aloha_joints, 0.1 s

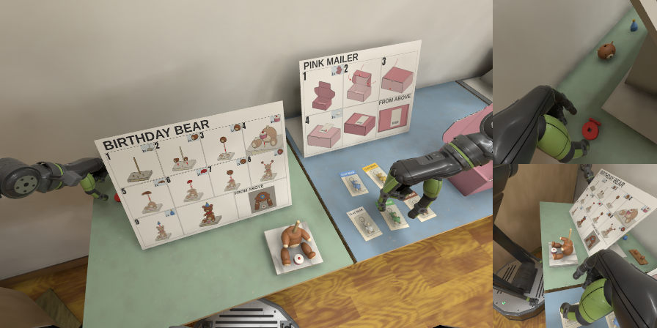R joints 28 74 -33 100 119 -86 -50, 320 -324 164, -41 10 -91, 26 97 0, 28, tips 15 17 125, 15 77 125, 7 43 74, -10 41 66, -21 39 59. L joints 58 81 -87 101 77 -24 20, 440 382 58, -3 -18 -98, -99 15 1, 29, tips 15 -16 124, 15 -77 125, 6 -44 74, -10 -40 66, -21 -39 60. Torso joints 467. Base. Head 0 53. Camera 96 0 627, 60 0 -80, 0 -100 0
[1.004, 1.413, -1.524, 1.768, 1.336, -0.426, 0.342, 0.30, 0.015, -0.016, 0.124, 0.015, -0.077, 0.125, 0.006, -0.044, 0.074, -0.010, -0.040, 0.066, -0.021, -0.039, 0.060, 0.491, 1.298, -0.577, 1.745, 2.080, -1.507, -0.880, 0.29, 0.015, 0.017, 0.125, 0.015, 0.077, 0.125, 0.007, 0.043, 0.074, -0.010, 0.041, 0.066, -0.021, 0.039, 0.059, 0.467, 0.000, 0.000, 0.000, 0.000, 0.929]

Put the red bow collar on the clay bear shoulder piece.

[0.987, 1.398, -1.530, 1.754, 1.311, -0.406, 0.361, 0.30, 0.015, -0.017, 0.124, 0.015, -0.078, 0.125, 0.006, -0.044, 0.074, -0.010, -0.040, 0.066, -0.021, -0.039, 0.060, 0.492, 1.297, -0.577, 1.745, 2.079, -1.508, -0.880, 0.29, 0.015, 0.017, 0.125, 0.015, 0.077, 0.125, 0.007, 0.043, 0.074, -0.010, 0.041, 0.066, -0.021, 0.039, 0.059, 0.467, 0.000, 0.000, 0.000, 0.000, 0.929]
